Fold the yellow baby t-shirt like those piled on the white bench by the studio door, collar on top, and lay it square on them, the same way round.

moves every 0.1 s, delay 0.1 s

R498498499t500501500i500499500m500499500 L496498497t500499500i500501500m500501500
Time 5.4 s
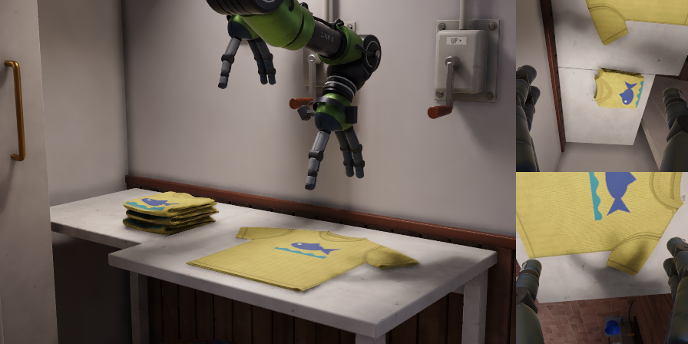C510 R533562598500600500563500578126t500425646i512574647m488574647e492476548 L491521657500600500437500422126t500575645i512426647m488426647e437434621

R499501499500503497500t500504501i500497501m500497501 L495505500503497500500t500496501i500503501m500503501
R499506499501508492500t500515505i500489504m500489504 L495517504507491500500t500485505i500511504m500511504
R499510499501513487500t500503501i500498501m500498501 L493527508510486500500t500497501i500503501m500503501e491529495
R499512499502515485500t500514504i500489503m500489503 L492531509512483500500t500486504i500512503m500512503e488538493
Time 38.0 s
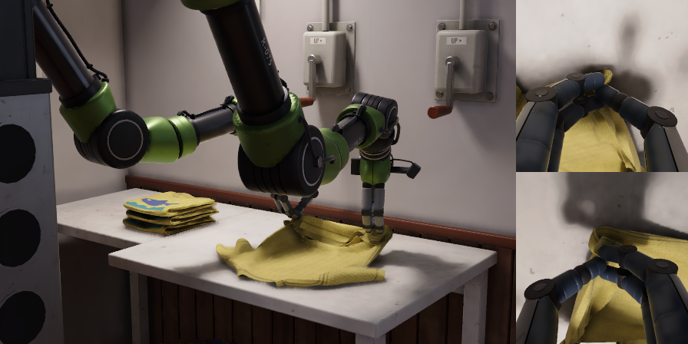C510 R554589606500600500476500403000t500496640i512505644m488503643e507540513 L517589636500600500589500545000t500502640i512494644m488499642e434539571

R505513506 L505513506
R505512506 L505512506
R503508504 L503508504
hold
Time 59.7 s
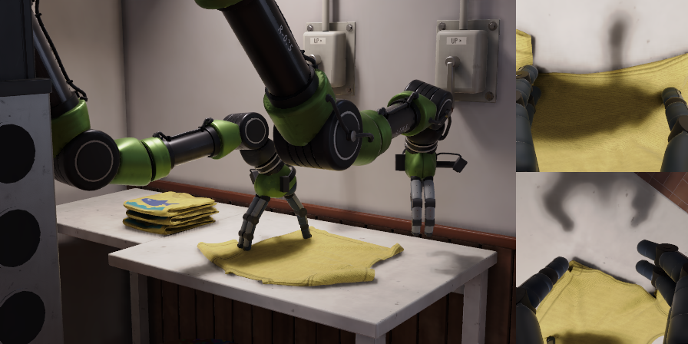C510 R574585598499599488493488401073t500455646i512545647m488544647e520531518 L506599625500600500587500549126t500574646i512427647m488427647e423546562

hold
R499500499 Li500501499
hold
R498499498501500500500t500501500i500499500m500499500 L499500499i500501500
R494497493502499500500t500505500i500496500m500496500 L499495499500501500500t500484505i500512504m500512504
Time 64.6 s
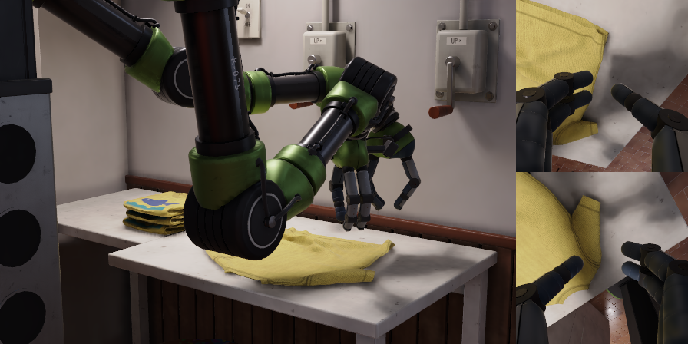C510 R535573561500600501528500404040t500471645i512528647m488528647e491552481 L560576605500600500595500467020t500519645i512482646m488482646e466514573

hold
R498500500 L498498500
R498500501
hold
R499499500 L498499500
hold
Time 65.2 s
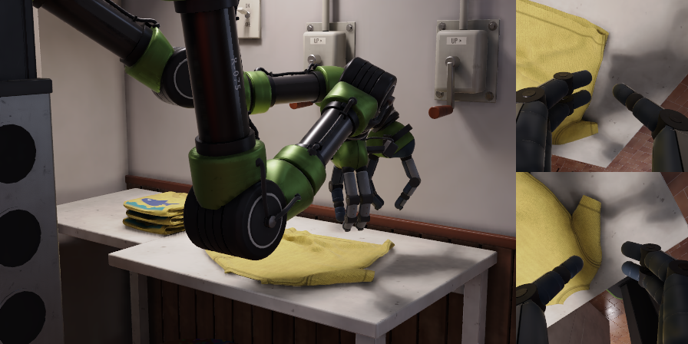C510 R535573561500600501528500404040t500471645i512528647m488528647e491552481 L560576606500600500595500468022t500520645i512481647m488481646e466514573

hold
R503501502500494500500t500501500i500499500 L498501502
R508504504500488500500t500501500 L498503504500501500500
R511506506499483500500t500506499i500495499m500495499 L498504506
R512506506499481500500t500502500i500497500m500497500 L498505506500502499500
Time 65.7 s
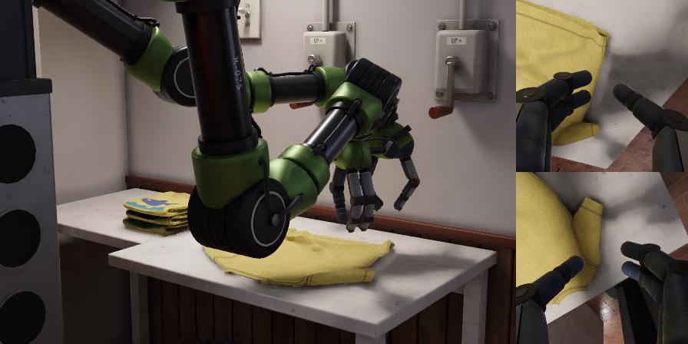C510 R537574562500600501535500406039t500472645i512527647m488528647e492552482 L560577607500600500594500467022t500520645i512481647m488481646e466513574

R512506506500481500500t500508498i500493499m500494499 L498505506
R512506506500481501500t500500501i500499500m500499500 L498504506
R512506506500481500500t500505499i500496499m500497499 L498504506500501500500
R512506506500482500500t500497501i500501501m500501501 L498503506501501500500
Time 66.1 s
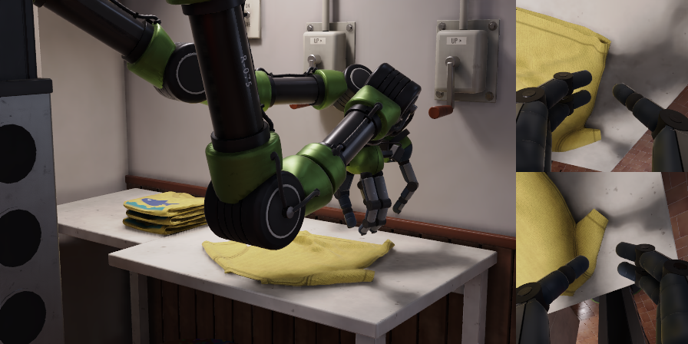C510 R541576564500600500555500416029t500477645i512523646m488523646e497550487 L560579609500600500594500466022t500520645i512481647m488481646e466512575

R508504504500488500500 L498503504
R504502502m500501501 L498501502500501500500
R500500500500498500500i500501500
R499499500
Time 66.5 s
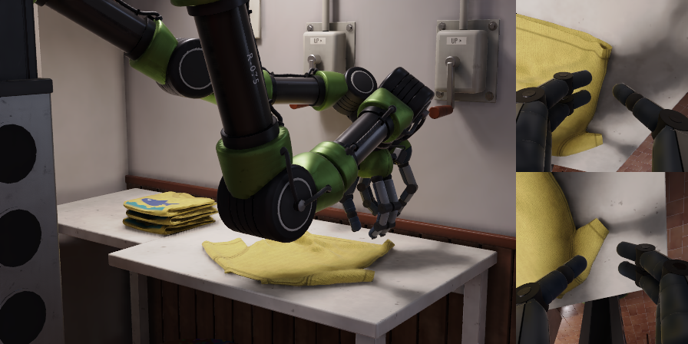C510 R544578565500600500566500424032t500475645i512524647m488524647e501549491 L560580610500600500594500465022t500520645i512481647m488481646e467510576

hold
hold
R499501500 L498501499
R499508500e501508501 L498508499e501507501
R499517499e501517501 L498517499e501516501
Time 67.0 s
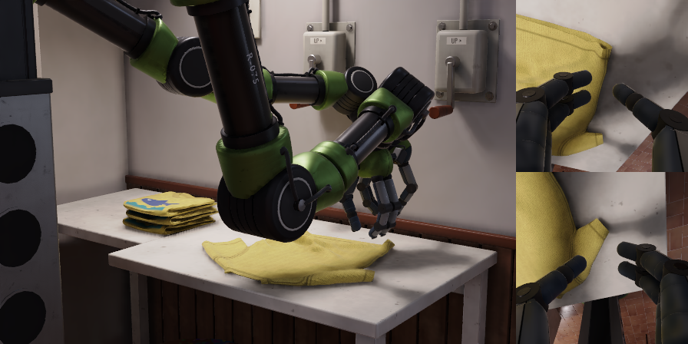C510 R544578565500600500566500425032t500475645i512524647m488524647e501549491 L560580610500600500593500464022t500520645i512481647m488481646e467510577

R499526499e501525501 L498526499e501523501
R499531500e500527501 L499530500e502523502
R499531500e500527501 L499530500e502523502
R498528500e501527501 L499527500e502524501
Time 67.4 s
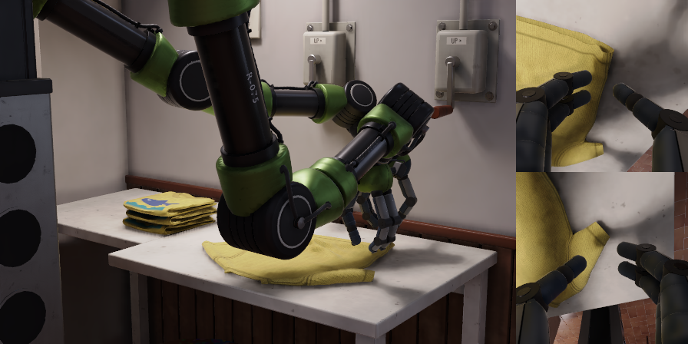C510 R544585565500600500566500425032t500475645i512524647m488524647e501556491 L559588610500600500593500464022t500520645i512481647m488481646e467516577

R498521499e502527502 L498521500e500528500
R498512499 L498512499
hold
hold
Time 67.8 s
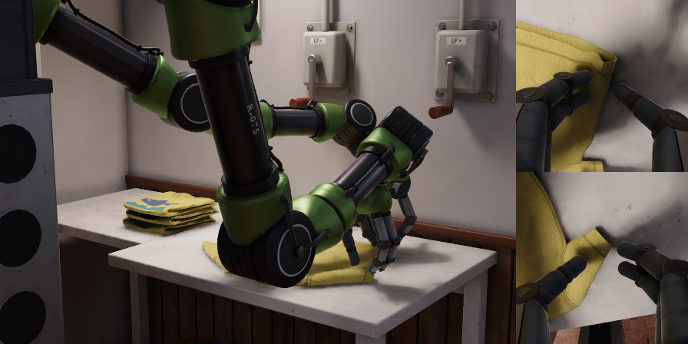C510 R544594565500600500566500425032t500475645i512524647m488524647e501565491 L560596610500600500593500464022t500520645i512481647m488481646e467525577

R499500500
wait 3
R499500500 L498500500
R499501500 L498501500
R499502500 L498502500
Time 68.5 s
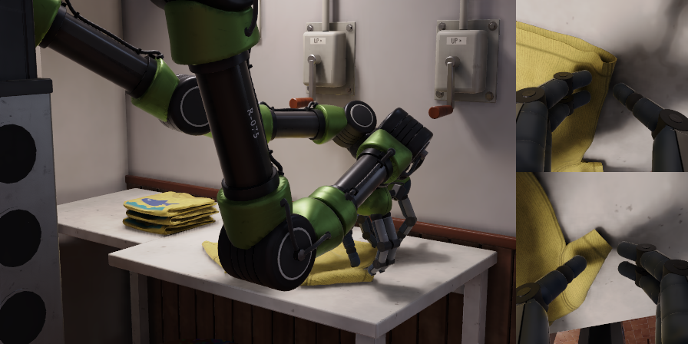C510 R544594565500600500566500425032t500475645i512524647m488524647e501565491 L560596610500600500593500464022t500520645i512481647m488481646e467526577

R499503499 L498503499
R499503499 L499503499
R499503499 L499503499
R499503500 L499503500
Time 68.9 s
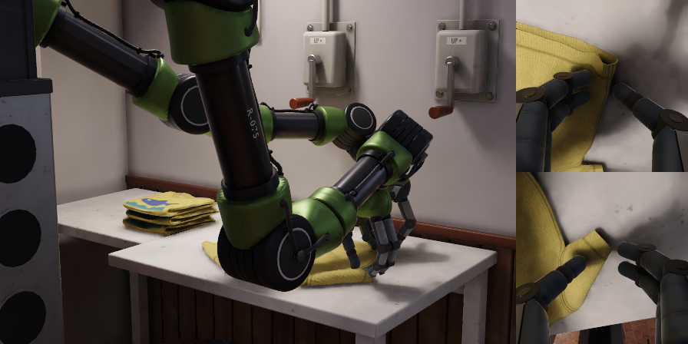C510 R544595565500600500566500425032t500475645i512524647m488524647e501565491 L560597610500600500593500464022t500520645i512481647m488481646e467525577

R499503500 L498503500
R499503500 L498503500
R499503500 L497503499
R499503500 L498503499
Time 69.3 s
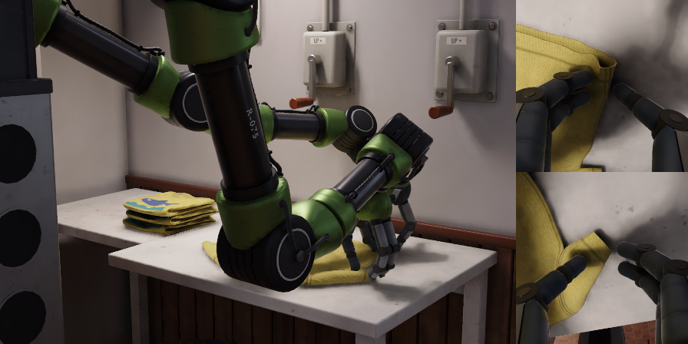C510 R544596565500600500566500425032t500475645i512524647m488524647e501565490 L560599610500600500593500464022t500520645i512481646m488481646e468524577

R499503500
R499503500
R499503500
R500503500 Lm500499501
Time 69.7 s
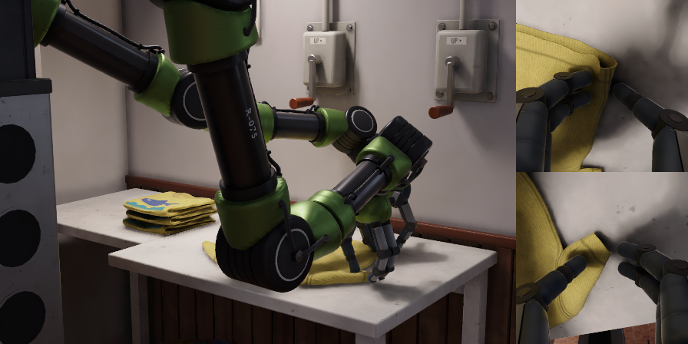C510 R544597565500600500566500425032t500475645i512524647m488524647e500565490 L560599610500600500593500464021t500520645i512481646m488482646e469523577

R500503500 Li500499501
L497502499
R499502500
R499502500t500503499i500497499m500497499
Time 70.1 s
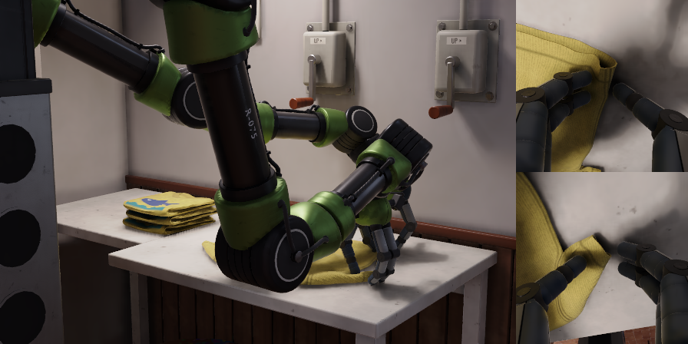C510 R544598565500600500566500425032t500475645i512524647m488524647e500565490 L560599610500600500593500464022t500520645i512481646m488481646e469523577

R498502501t500510497i500491498m500492498 Lm500498501
R497502501t500502500i500498500m500498500 Li500498501
R497501502t500511497i500491498m500491498
R497501502t500523490i500482493m500481493
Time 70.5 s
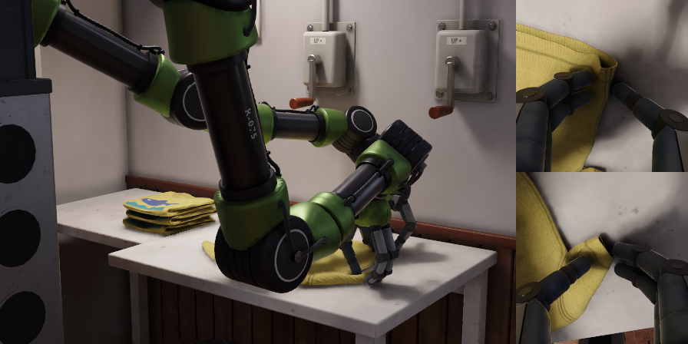C510 R544599565500600500566500425022t500481644i512519646m488519646e500566490 L560599610500600500593500464021t500520645i512482646m488482646e468524577

R497501502t500532482i500473488m500473488
R497501502t500526485i500477490m500477490 Lt500498500i500502500m500501500
R497501502t500516492i500484494m500485494 L496502500t500489496i500508497m500508497
R497501503t500517491i500483493m500483493 L494502500t500499500i500501500m500501500
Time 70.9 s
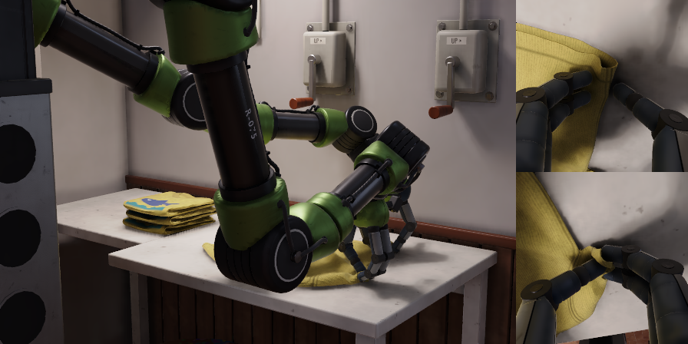C510 R543599566500600500566500425000t500496638i512507642m488507642e500566490 L560599610500600500593500464021t500520645i512482646m488482646e468524577

R497501503i500483492 L493502501t500489496i500509497m500509497
R497501503t500520488i500481490m500481491 L493501501t500480489i500517493m500517493
R497502502 L493501501t500470481i500524488m500524488
R497502502i500480490m500481490 L495501500t500477485i500520490m500520490
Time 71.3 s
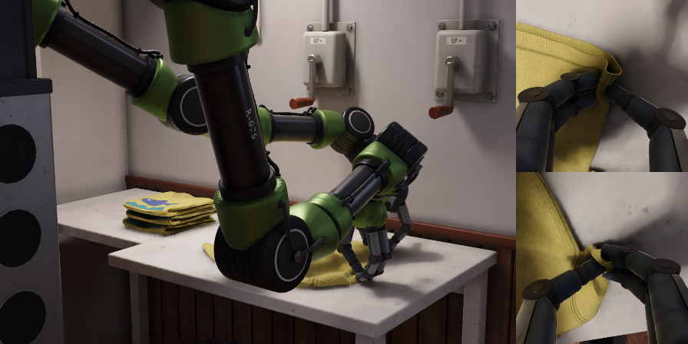C510 R542600567500600500566500425000t500496639i512507643m488507643e500566490 L558599611500600500593500464000t500507641i512492643m488491643e467526577

L496501500t500479487
L497502500m500518492
Rt500521487m500480490 L498503500
Ri500480489
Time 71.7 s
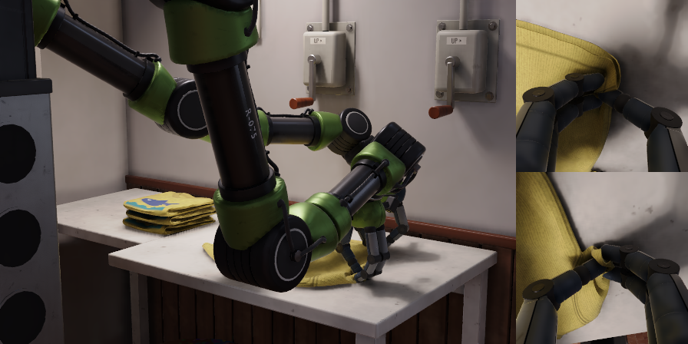C510 R542600568500600500566500425000t500496639i512506644m488507643e500565490 L557600611500600500593500464000t500505639i512494642m488494642e466527577

Li500518491
hold
hold
R499495500499499500500 L498499500499500498500
R498487501499499499500 L497495500498500495500
